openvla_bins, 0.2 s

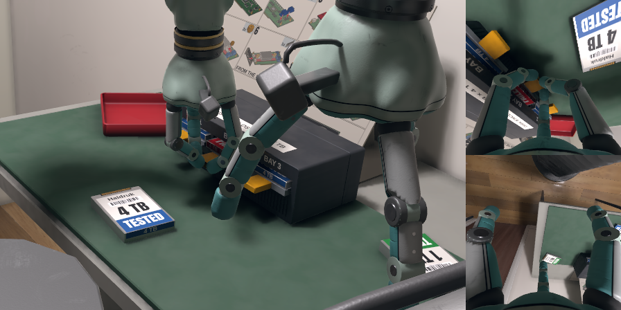R 74 47 462, -9 90 42, -31 -43 85, 142, tips 0 -82 147, 71 41 147, -71 41 147. L -44 7 880, -2 88 48, -77 29 -57, 11, tips 0 1 142, 18 -8 145, -19 -9 145. Camera 448, 9 -90 -43

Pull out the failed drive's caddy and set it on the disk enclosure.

128 128 128 128 128 128 255 128 128 128 128 128 128 128 128 128 121 130 122 128 128 128 0 128 128 128 128 128 128 128 128 128
